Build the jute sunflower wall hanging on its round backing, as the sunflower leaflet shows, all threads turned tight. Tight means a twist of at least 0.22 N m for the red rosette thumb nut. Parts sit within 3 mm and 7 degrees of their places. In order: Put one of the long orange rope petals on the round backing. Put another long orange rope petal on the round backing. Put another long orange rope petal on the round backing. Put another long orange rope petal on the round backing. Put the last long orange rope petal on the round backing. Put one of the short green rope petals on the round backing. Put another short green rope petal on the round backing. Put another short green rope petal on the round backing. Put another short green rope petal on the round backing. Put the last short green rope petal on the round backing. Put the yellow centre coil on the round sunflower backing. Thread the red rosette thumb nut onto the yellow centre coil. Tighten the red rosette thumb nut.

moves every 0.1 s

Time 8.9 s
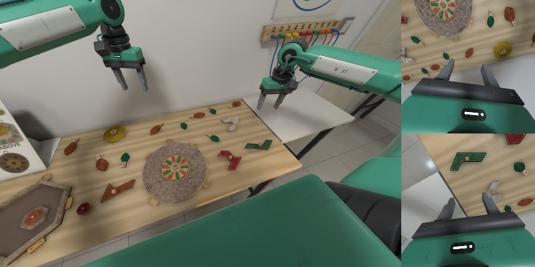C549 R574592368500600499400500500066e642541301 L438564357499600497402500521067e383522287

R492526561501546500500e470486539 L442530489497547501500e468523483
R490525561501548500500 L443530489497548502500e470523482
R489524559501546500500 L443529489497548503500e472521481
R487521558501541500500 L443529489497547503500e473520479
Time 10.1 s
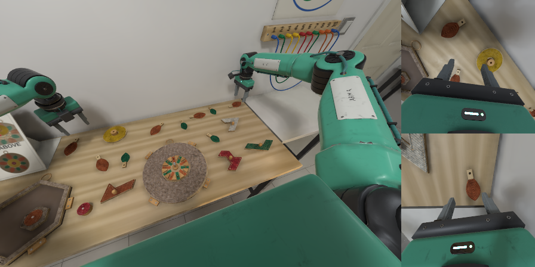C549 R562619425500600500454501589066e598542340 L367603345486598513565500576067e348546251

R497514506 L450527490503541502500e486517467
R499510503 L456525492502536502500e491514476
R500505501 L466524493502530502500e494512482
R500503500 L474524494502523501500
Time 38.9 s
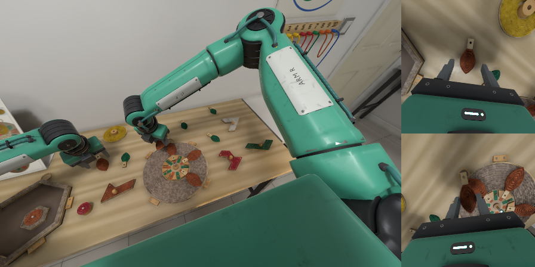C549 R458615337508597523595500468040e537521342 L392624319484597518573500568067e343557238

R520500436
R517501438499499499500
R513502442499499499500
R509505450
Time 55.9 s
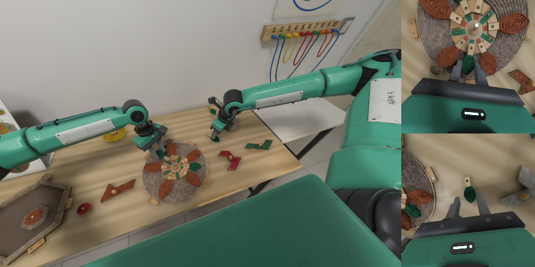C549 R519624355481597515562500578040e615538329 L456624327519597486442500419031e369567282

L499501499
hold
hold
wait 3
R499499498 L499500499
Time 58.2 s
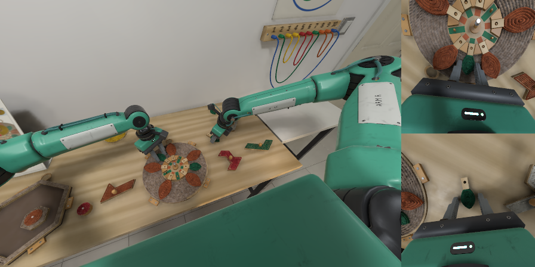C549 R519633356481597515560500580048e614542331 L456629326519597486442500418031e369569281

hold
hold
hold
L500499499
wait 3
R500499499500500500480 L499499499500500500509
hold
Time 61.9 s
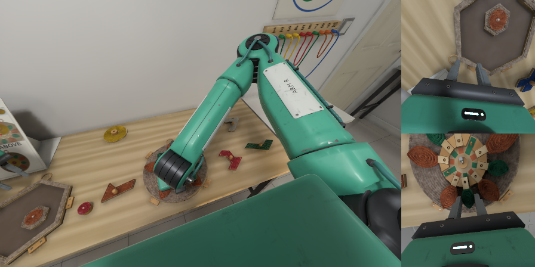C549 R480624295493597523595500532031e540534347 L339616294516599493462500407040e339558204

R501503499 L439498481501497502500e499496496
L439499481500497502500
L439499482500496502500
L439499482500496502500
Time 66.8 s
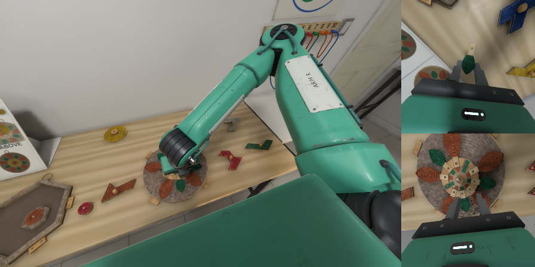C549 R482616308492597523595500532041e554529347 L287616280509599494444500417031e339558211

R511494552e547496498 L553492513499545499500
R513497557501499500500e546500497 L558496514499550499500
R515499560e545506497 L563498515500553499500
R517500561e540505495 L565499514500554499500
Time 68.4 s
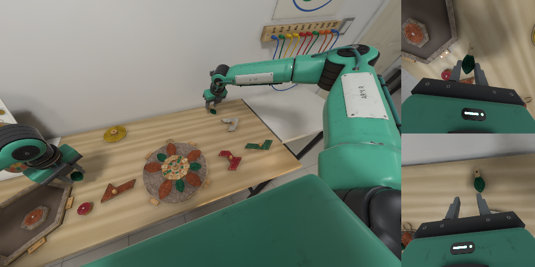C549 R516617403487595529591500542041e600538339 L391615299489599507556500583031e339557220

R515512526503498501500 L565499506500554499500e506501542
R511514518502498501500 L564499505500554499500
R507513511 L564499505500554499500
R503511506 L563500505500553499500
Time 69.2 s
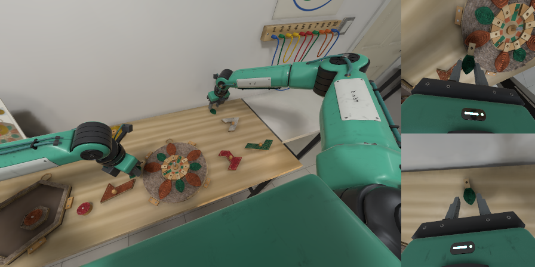C549 R520624410485594530590500544041e600543340 L441615302505599511588501452031e351559259

L540504501500534499500e521504534
L531509500500527499500e518506526
L524513500500520499500
L517515500500514499500
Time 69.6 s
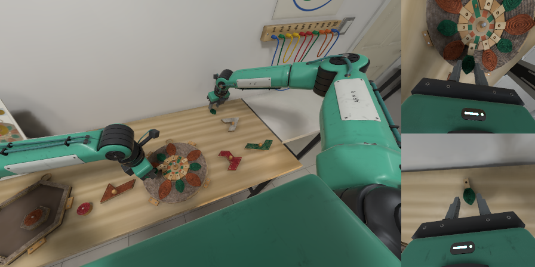C549 R520624410485594530590500544041e600543339 L454620302509599508565500424031e359561271

L510515499500509500500
L505512499501505500500
L503508499
L501504499
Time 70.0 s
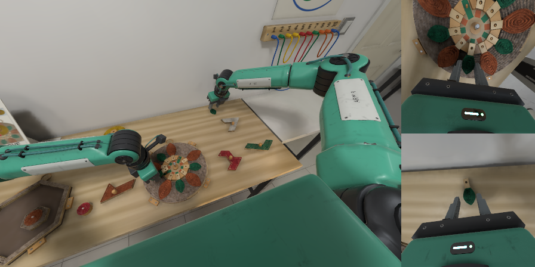C549 R520624410485594530590500544041e600543339 L456624302509599508560500420031e362564274

hold
hold
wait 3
R499498498 L498500499
R498498498
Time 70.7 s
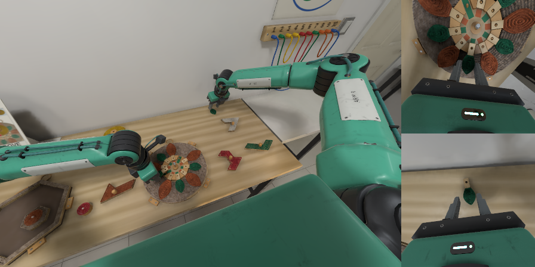C549 R520624410485594530590500544041e600543339 L456625302510599508560500420031e361564274

hold
hold
hold
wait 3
R501503500501498500507 L500501498
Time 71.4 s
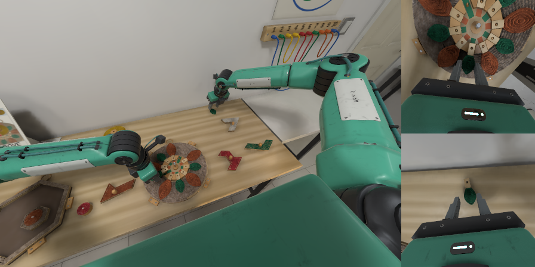C549 R520624410485594530590500544041e600543340 L456625302510599508560500420031e361565274

R501508501501497500500 L500504497
R502512501500497500500 L500506497
R501513501 L499507498
R500511500 L499508498
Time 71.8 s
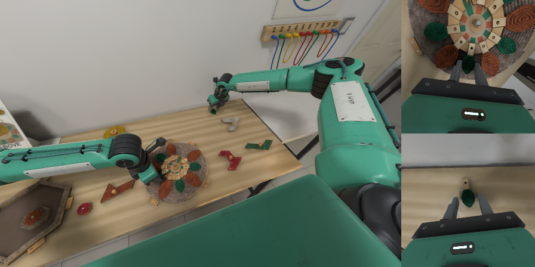C549 R521630411484594530588500547048e600546340 L455628302510599508560500420031e361566273

R499509498 L500507498
R500505498 L500505499
R500502499 L500503500
hold
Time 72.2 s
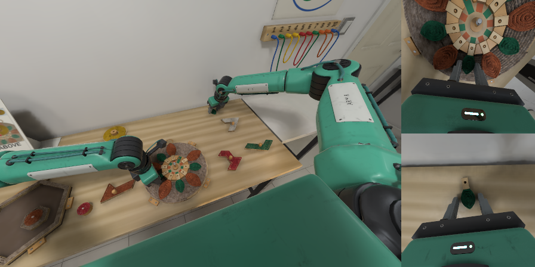C549 R520632411484594530588500547048e599547340 L456630302510599508560500420031e361567273

hold
hold
R500499499
hold
L500501499
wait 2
L500499499
hold
R500499499
hold
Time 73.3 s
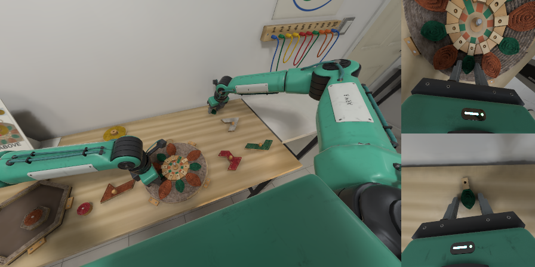C549 R521632411484594530588500547048e599547340 L456630302510599508560500420031e361568273

R500499499500499500481 L500500499500500500510
hold
hold
hold
R500497499 L500498499
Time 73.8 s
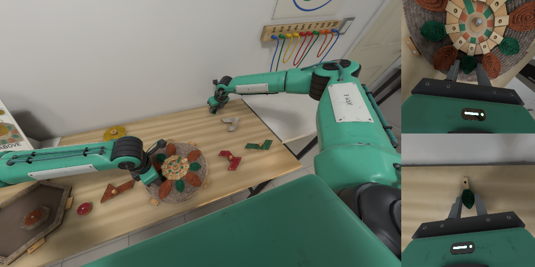C549 R521632411483594530588500548031e599547340 L456630302510599507560500420041e361568273

R500490499500500500497 L500492499
R499482497500499500500 L499486500
R496473492501495500500 L494478504500496500500
R492469485501488500500 L489474509500491499500
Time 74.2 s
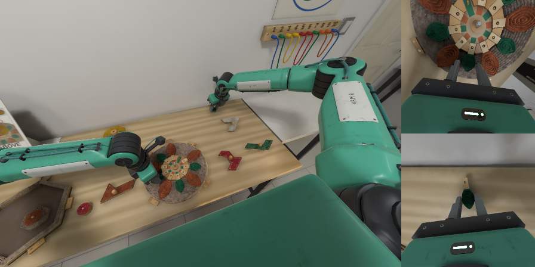C549 R520626409483594530586500551031e601545339 L455625302509599508561500421041e361565273

R487470475500479500500 L480475517501483499500
R482475465500470500500 L473479524501476499500
R476483456500462500500e507498496 L465486530501470499500
R473490450500456500500e502500499 L461492534501465499500
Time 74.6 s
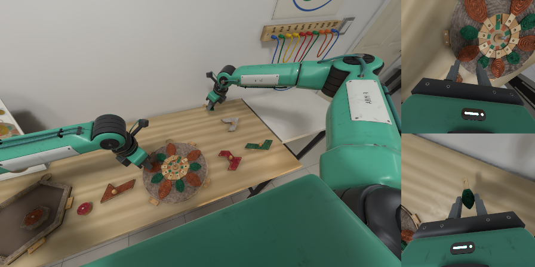C549 R513616396472594521559500581031e605542337 L444616312508599512583500445041e356560267

R470495445500452500500e497503502 L457497538502462500500
R469499442500450500500 L455499540503461500500
R469500441500449500500 L455500540503461500500
R469499441500448501500 L455500540503460501500
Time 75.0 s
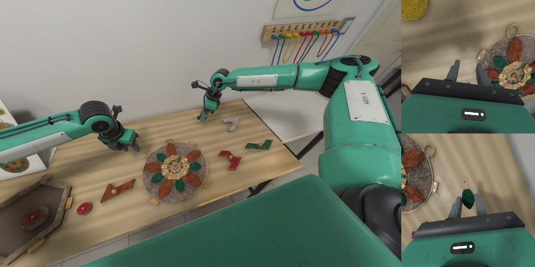C549 R502615376466594501501499600031e603544338 L428615327502599517600499491041e353560262

R469499441500448501500e471505514 L455500540502460501500e503496506
R469500442499450500500 L455499540502460502500e506497510
R471501446500454500500 L455499541503460502500e508498513
R475503452500459500500 L456500540503461502500
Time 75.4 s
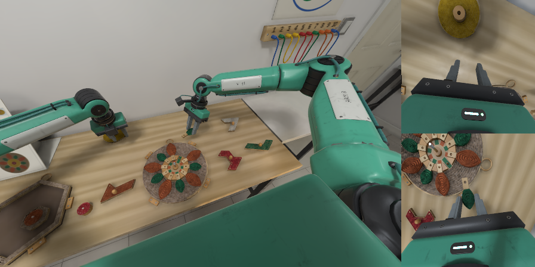C549 R489615353474594478434500575031e591546344 L410615344491598517588500547041e355559265

R480507461500466500500 L460501537502464502500
R485511470499473500500 L465502532501468502500
R489514479499482500500 L472506526501473502500
R493515486500488500500 L478509521501479502500
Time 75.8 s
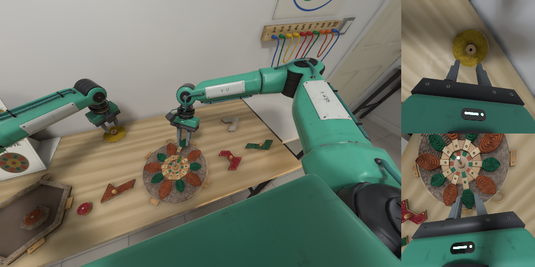C549 R480620337488594468407500536031e579549347 L392617361481598511550500586041e360560272

R497513491500493500500 L485512515501486502500
R499509495 L490512510501491502500
R500505497500499501500 L495510505501495501500
L498507502501497501500
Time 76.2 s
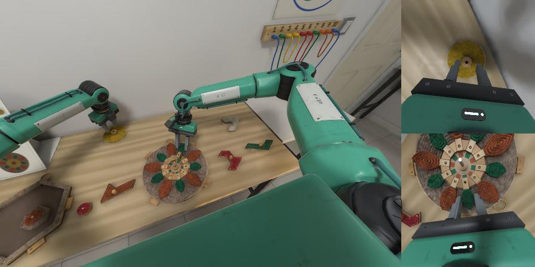C549 R479624335490594467404500530031e576552348 L387621366478597508536500593041e363562275

L500504500
R500499500
hold
hold
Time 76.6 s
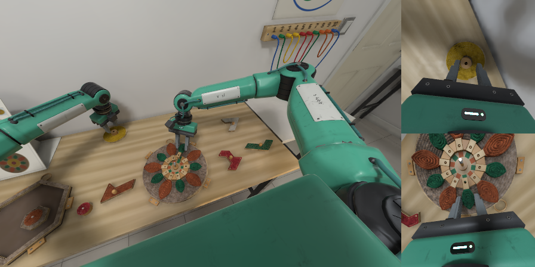C549 R479624335489594467404499529031e576552348 L387623366477597509535500594041e363563276

L500499499
hold
hold
L501498498
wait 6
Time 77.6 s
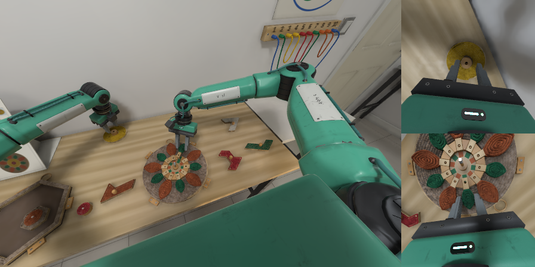C549 R479624335489594467404499529031e576552348 L387623366477597509535500594041e363563275

R501501499 L500503498500500500508
R502504498500501499500 L499507497
R502507498 L499511497
R501508499 L499512498
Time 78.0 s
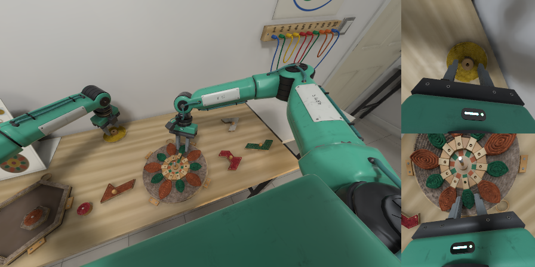C549 R479627334490594467405500530031e576553348 L386627365477597508535500594049e363564275

R501508500 L500511499
R501508499 L501508499
R501506499 L501505499
R501504499
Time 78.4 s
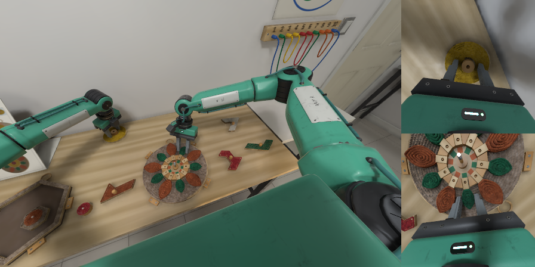C549 R479630334490594467405500530031e576555348 L386630365477597508535500594049e363566275

L500500499
hold
hold
hold
hold
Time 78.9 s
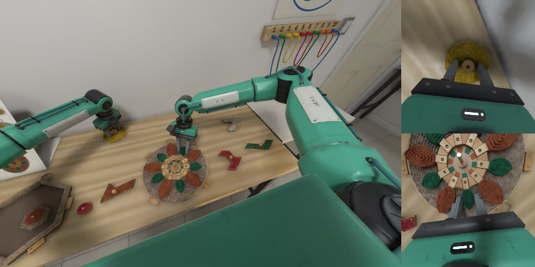C549 R479630335490594467405500530031e576555348 L386630365477597509535500594049e363567275

R500500499500500500509 L500499499500500500475
hold
hold
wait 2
R501494500 L501495499500500500493
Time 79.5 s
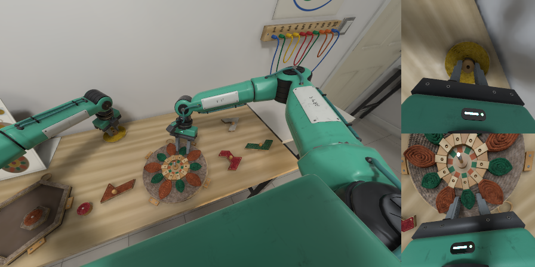C549 R479630334490594467405500530040e576555348 L386630365477597509535500594029e363567275

R501486500e500492499 L501487499500500500504e502493504
R504477501e503486499 L504477497500502500500e499488500
R508469502 L508469493500506500500e497484499
R515468507 L516468486500512500500e493485493
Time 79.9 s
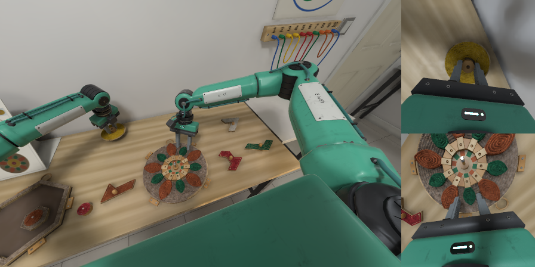C549 R480624335490594467405500530040e578550348 L387624364478597509537500593029e362562274

R524471513 L524471479500519500500e490489488
R532478518 L532478472500526500500
R538487521 L539486467499532500500
R540494522 L544493463499536499500
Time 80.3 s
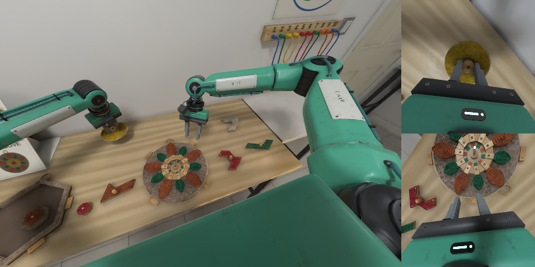C549 R493612342490594467405500530040e590546344 L400613353482597517568500573029e357558268

R539497521e529499489 L546497460500538499500
R534499519 L547499458500539499500
R527499516501500500500 L548499458500540499500
R521500511 L548500458499540499500
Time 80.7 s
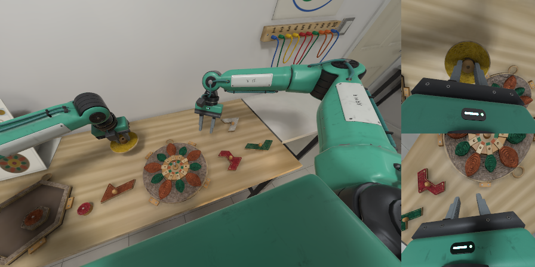C549 R506612350490594467405500530040e601547339 L416613339492597523594500533029e353559262

R515500507 L549500458499539500500e500500500
R509500504 L548500458500539500500e502499503
R504500502 L548500458500540499500e504499506
R502499501 L545500460499538499500e504503508
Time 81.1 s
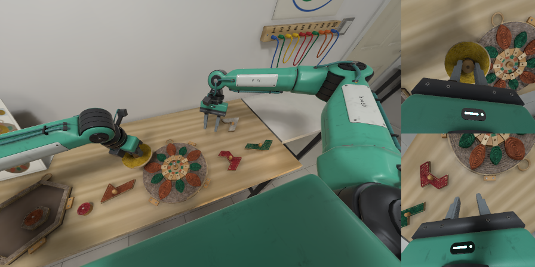C549 R512612353490594467405500530040e604547338 L438613319507597523595501470029e353558262

L542499464499534499500e508503513
L536500469500529499500
L530501474500524499500
L522501481500518500500
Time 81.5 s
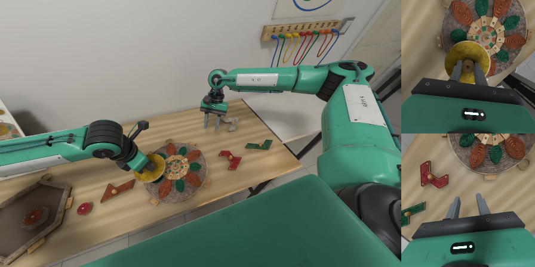C549 R512612353490594468405500530040e604547338 L453613306516597518574500433029e356559267

L515501486500513500500
L509501491500508500500
L505501495500504499500
L503501497
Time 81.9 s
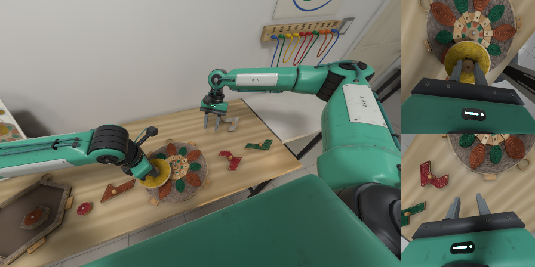C549 R512612353490594468405500530040e604547338 L458614302519597516564500423029e358560270

L501500498500501500500
hold
L500499499500500500500
hold
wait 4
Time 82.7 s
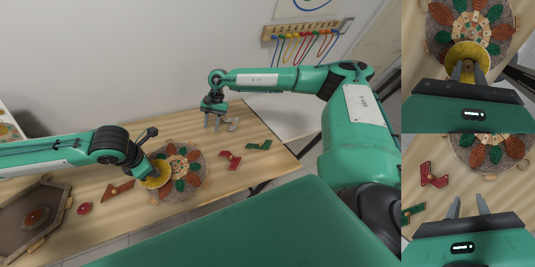C549 R512612353490594468405500530040e604547338 L458614302519597515564500423029e358560270

L505499503
L510499508
L517499514
L522499519
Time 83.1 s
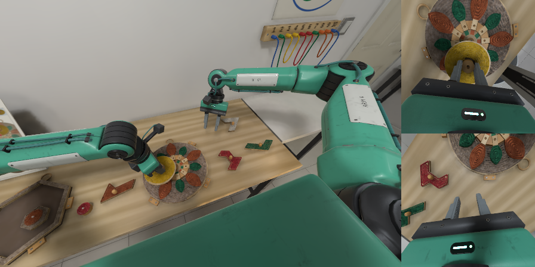C549 R512612353490594468405500530040e604547338 L462614305519597515564500423029e362560275

L525500521
L525500520
L519501515
L513503510
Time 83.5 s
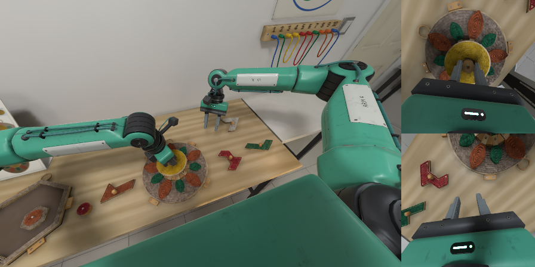C549 R512612353490594468405500530040e604547338 L472615313519597515564500423029e371561284

L506505504
L502506501
L500506499
L500505499
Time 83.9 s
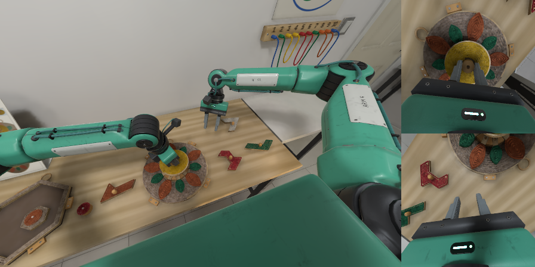C549 R512612353490594468405500530040e604547338 L473617315519597515564500423029e373563286

L500503499
L500503499
hold
hold
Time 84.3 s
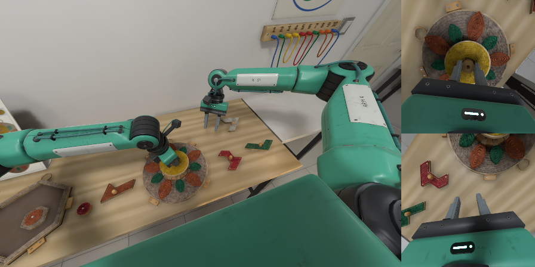C549 R512612353490594468405500530040e604547338 L473618315519597515564500423029e373563286

hold
L500504499
L500508499
L500512499
L500512499
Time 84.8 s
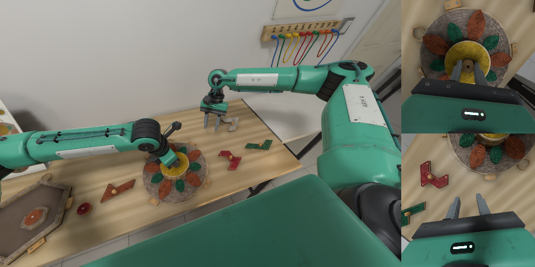C549 R512612353490594468405500530040e604547338 L473621315519597515564500423029e373565286

L500511499
L500508499
L500505499
L500502499
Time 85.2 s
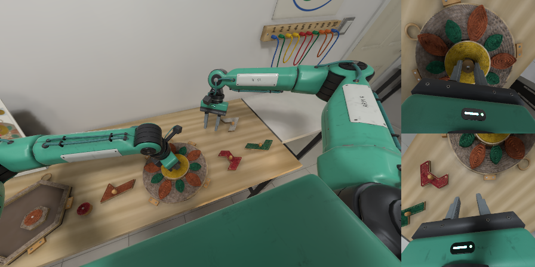C549 R512612353490594468405500530040e604547338 L473625315519597515564500423029e373567285

hold
hold
L500500499500500500519
hold
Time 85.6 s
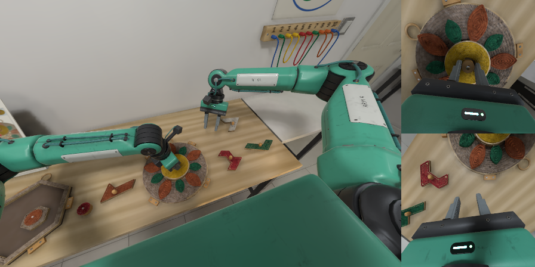C549 R512612353490594468405500530040e604547338 L474626315518597516564500423044e373567286

hold
L499500500
L499498500
L499493500
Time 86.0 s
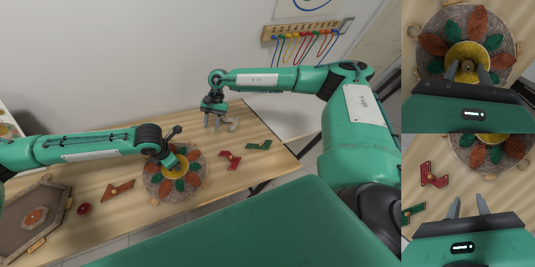C549 R512612353490594468405500530040e604547338 L473625315518597515564500423048e373567285

L498487499500497500500
L495481499500492500500
R500499498 L490480499499483500500e494485497
L484482499499473501500e493486496
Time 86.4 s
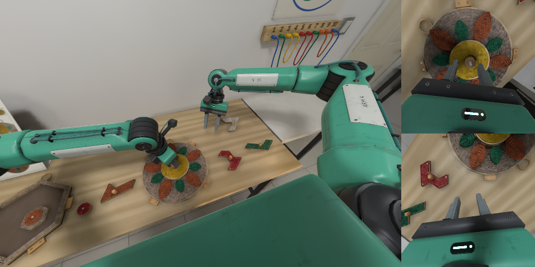C549 R512612353490594468405500530040e604547338 L470618315516597518576500435048e372563285

L478487499499463501500
L474491499498456501500
L472495498498451501500
L471498497498448501500
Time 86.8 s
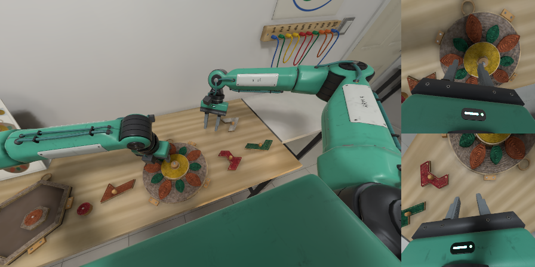C549 R512612353490594468405500530040e604547338 L460615315501598521600500495048e369561283

L470500496497446500500
L470500495497445500500
L470499494498444500500
L471499493498444499500
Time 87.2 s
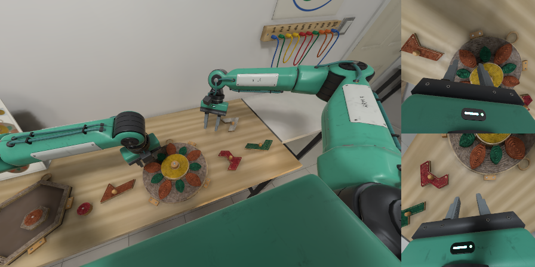C549 R512612353490594468405500530040e604547338 L447615313488598513573500568048e366563279

L472500491498445498500e489504486
L472500490499445498500e488502484
L473499490500445499500
L474499489500445498500
